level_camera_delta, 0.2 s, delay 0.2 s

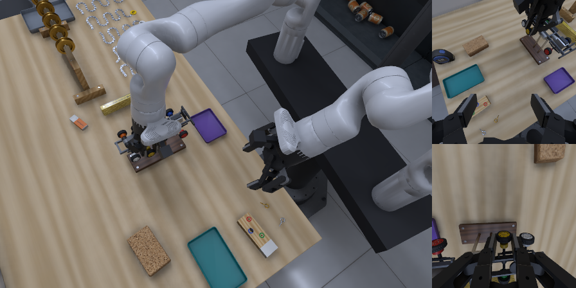R -126 697 362, -10 99 -7, -84 -13 -53, 25. L 122 612 278, -57 82 -4, -6 0 100, 85. Camera 828, 6 88 48, 100 -7 0

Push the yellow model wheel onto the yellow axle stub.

R497500506500500500475 L500500500
